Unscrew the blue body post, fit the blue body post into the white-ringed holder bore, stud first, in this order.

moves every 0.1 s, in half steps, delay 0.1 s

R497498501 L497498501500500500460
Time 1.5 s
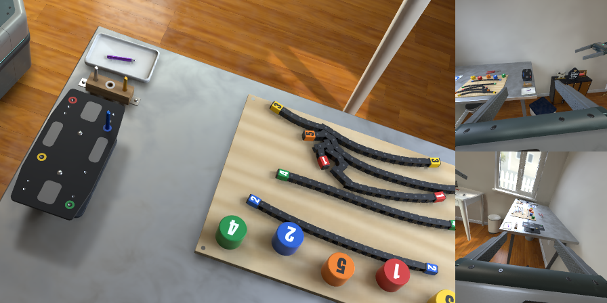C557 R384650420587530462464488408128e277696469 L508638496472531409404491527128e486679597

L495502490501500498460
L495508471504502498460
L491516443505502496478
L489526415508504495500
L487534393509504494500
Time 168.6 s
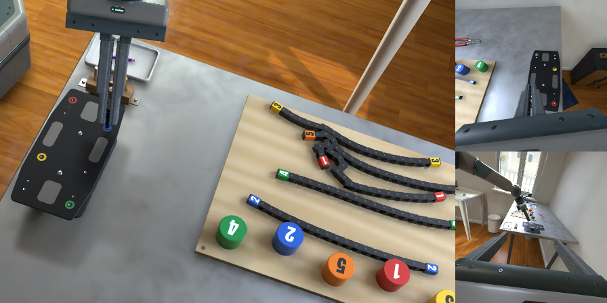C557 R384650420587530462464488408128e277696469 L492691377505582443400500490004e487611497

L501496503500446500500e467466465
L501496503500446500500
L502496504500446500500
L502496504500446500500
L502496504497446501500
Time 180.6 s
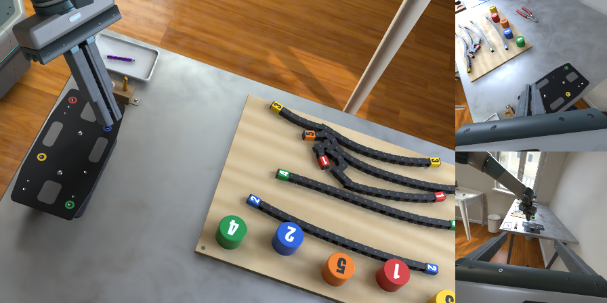C557 R384650420587530462464488408128e277696469 L492692378545582465439500421004e469606481

L501492503498446499500
L501490503498454499500
L501490503497462498500
L501490503497476498500
hold
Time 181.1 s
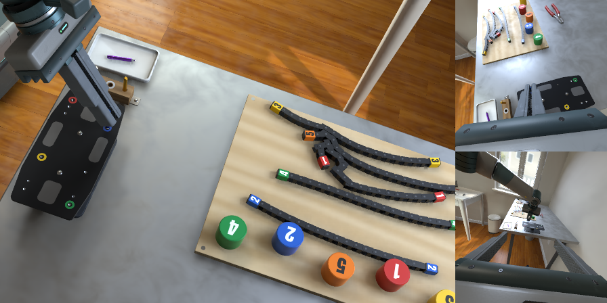C557 R384650420587530462464488408128e277696469 L493692378554582481466501406004e455612474

hold
hold
hold
L499490502498510499510
L500490500498520499500
L500492500498534499500
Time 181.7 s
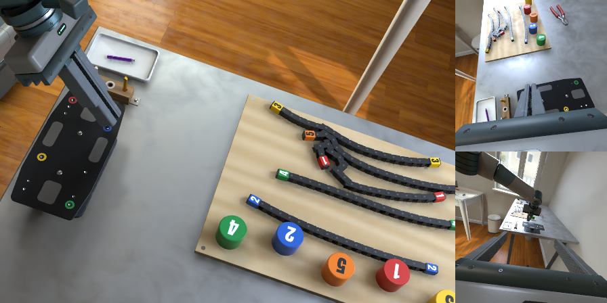C557 R384650420587530462464488408128e277696469 L493691378554582481466500406014e456610474

L499500502500544500500
L499502502500552500500
L496500502500554500500e564476540
L496498502500556500500
L494500501502554501500
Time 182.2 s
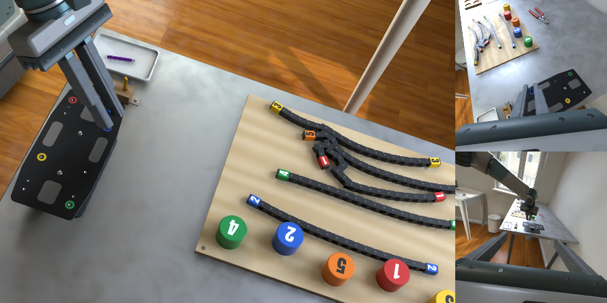C557 R384650420587530462464488408128e277696469 L493691377546582465439500421014e470605482

L496498502501554503500
L497500501501554503500
L496498502499556502500
L496498502500556500500
L496498502500556500500
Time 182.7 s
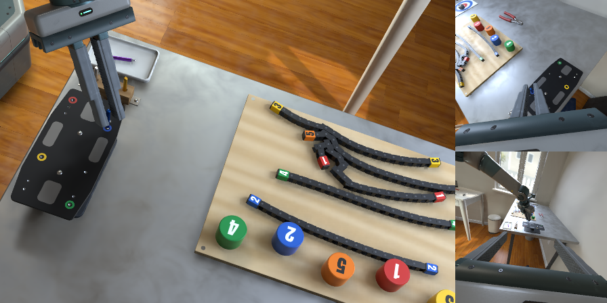C557 R384650420587530462464488408128e277696469 L492691377528582450413500451014e480604490

L494498501500554500500
L496498500499554502500
L497498501497554501500
L496498502499556502500
L498498503498556499500
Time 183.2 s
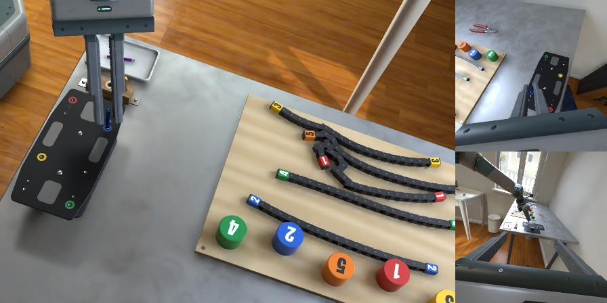C557 R384650420587530462464488408128e277696469 L492691377510582444402500483014e487609497

L496498502500556500500
L496498502498554499500
L494498501499554502500
L493498503500554500500
L493498503500548500500
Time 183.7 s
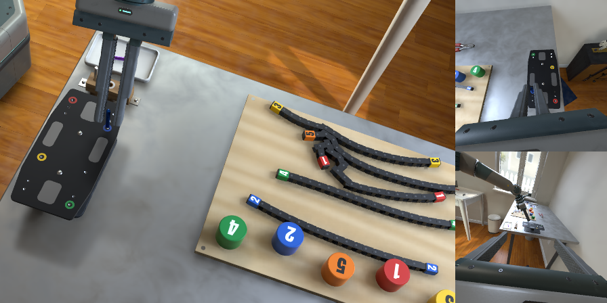C557 R384650420587530462464488408128e277696469 L492691377489582444402500519014e487618497

L493498503498538499485
L495498504498518499500
L496496502498496499500
L501496503500474500500
L502496501500458500500
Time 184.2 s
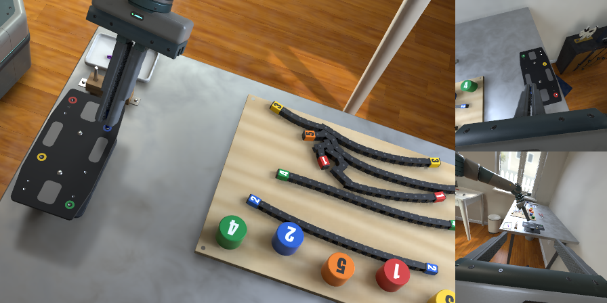C557 R384650420587530462464488408128e277696469 L491692377481582446406500533004e485620496

L503496502500450500500
L503496502498446499500
L503496502498446499500e499448497
L502496504499446502500
L502496504499446502500
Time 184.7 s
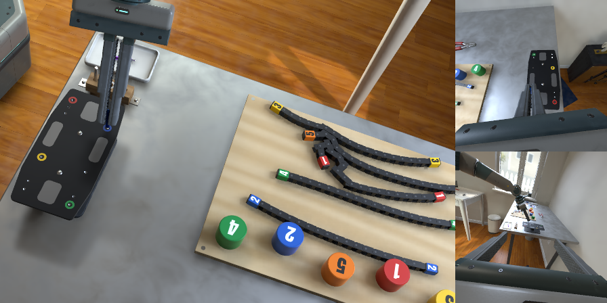C557 R384650420587530462464488408128e277696469 L491692377499582443400500502004e488611498

L502496504500446500500
L502496504500446500500
L502496504500446500500
L502494504500444500500
L502494504500444500500
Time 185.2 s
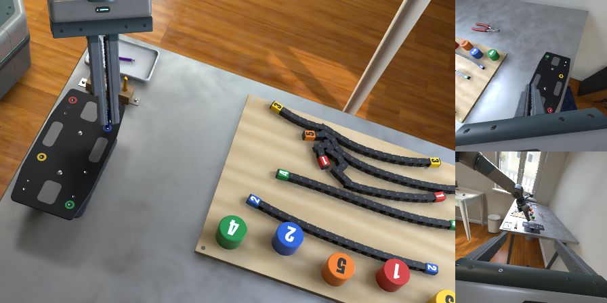C557 R384650420587530462464488408128e277696469 L492692377520582446406500466004e482604492

L502494504500444500500e455506462
L502494504497446501500
L502494504498446499500
L502492504498446499500
L502492504498446499500
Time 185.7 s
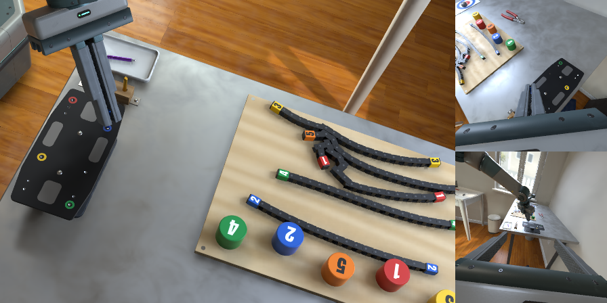C557 R384650420587530462464488408128e277696469 L492692377538582458425500434004e473605485

L500492504498446499500
L500490504498446499500
L500490504498446499500
L500490504498454499500
L500490504497462498500
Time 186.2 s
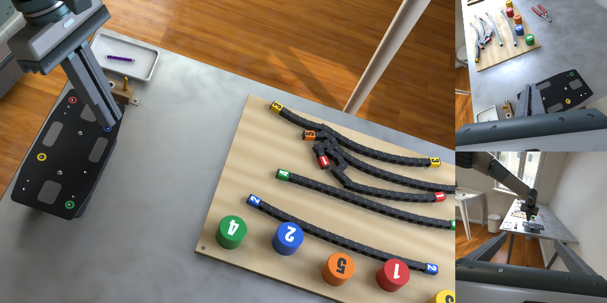C557 R384650420587530462464488408128e277696469 L493692378550583475455501411004e460610476

L500490504497476498500
hold
hold
hold
hold
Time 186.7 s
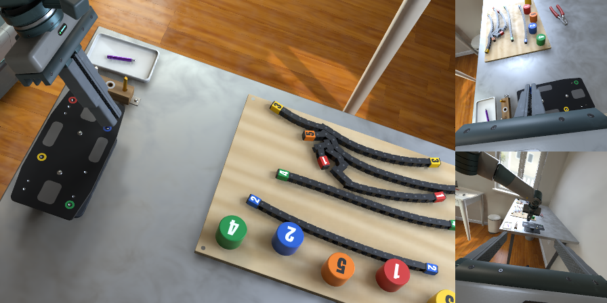C557 R384650420587530462464488408128e277696469 L493692378554582482467500405004e455612473

L499490502499510497511
L499490502499520497500
L497490501498534499500
L496502502500544500500
L499504502502550501500
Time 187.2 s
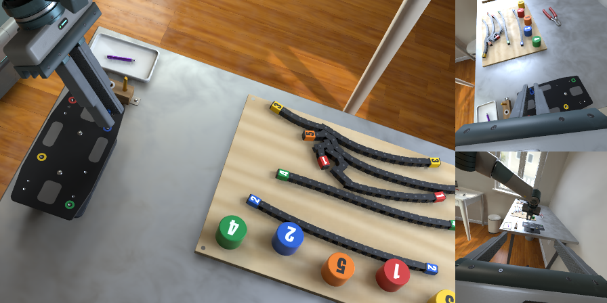C557 R383650420587530462464488408128e277696469 L493690378551582474454500411015e462608477

L497502501502554501500
L496500502499554502500
L494500501499556502500
L496498502499556502500
L497498501500556500500
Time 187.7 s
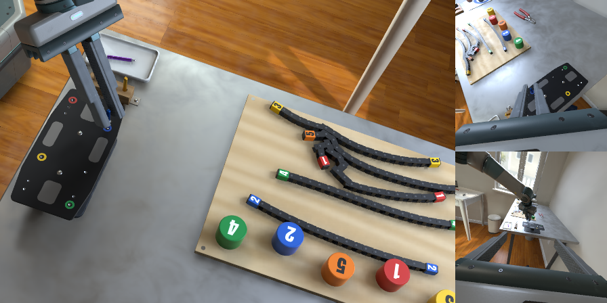C557 R384650420587530462464488408128e277696469 L492691377538582457425500433015e475605486

L497498501500554500500
L494498501499554502500
L496498502499554502500
L496498502499554502500
L496498502500556500500
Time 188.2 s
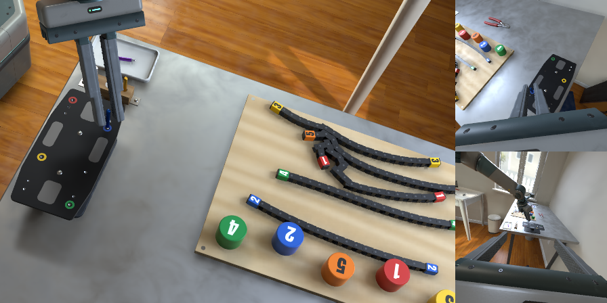C557 R384650420587530462464488408128e277696469 L492691377520582446406500465015e484606494

L496498502500556500500
L496498502500556500500
L496496500499554502500
L496498502500554500500
L496498502498554499500
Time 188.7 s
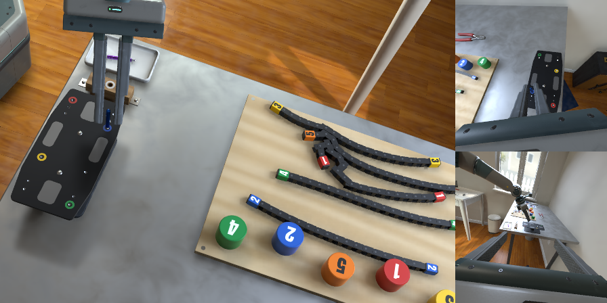C557 R384650420587530462464488408128e277696469 L492691377499582443400500501015e488613498

L493498503498556499500
L493498503498554499500
L493498503499548502500
L495498504500538500485
L496498502500518500500
